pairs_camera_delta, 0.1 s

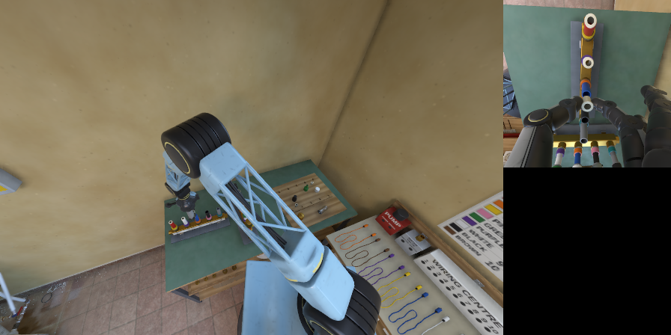R -342 257 977, -2 65 76, -32 -73 61, 11, tips 0 -18 176, 30 100 173, 0 16 177, -30 100 174. Base. Head 3 47. Camera 1103, 0 -68 -73

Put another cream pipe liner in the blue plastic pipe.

position x=+0 y=+1 z=+2 grip=-11 thumb thumb_x=+0 thumb_y=+5 thumb_z=-2 index index_x=+0 index_y=+0 index_z=+0 middle middle_x=+0 middle_y=-7 middle_z=-3 ring ring_x=+0 ring_y=+1 ring_z=+0 | base forward=+0 left=+0 turn_left=+0.0
